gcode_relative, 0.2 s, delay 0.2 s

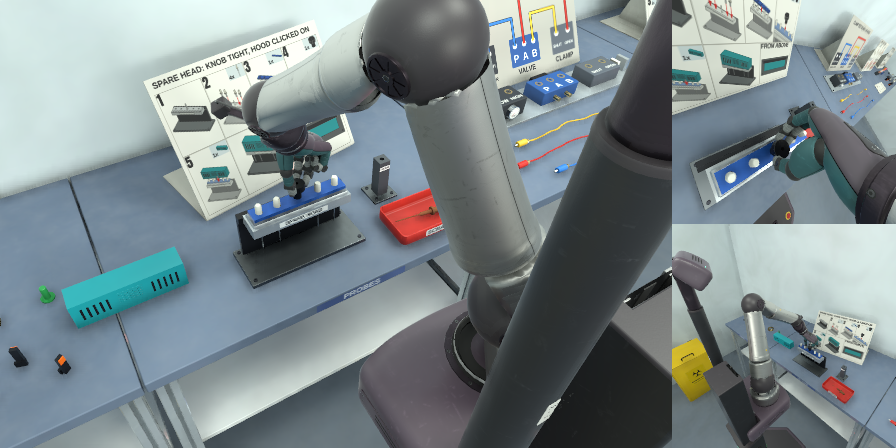R 500 80 1031, -5 8 -100, 59 -80 -9, 21, tips 14 28 124, 25 64 125, 6 64 125, -10 43 56, -22 42 51. Base. Camera -160 380 1657, 61 -35 -71, -49 -87 1

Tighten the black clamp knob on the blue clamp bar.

G91 G1 X-0.1 Y-0.3 Z0.0 A0.2 B-0.2 C-25.2 S6.3
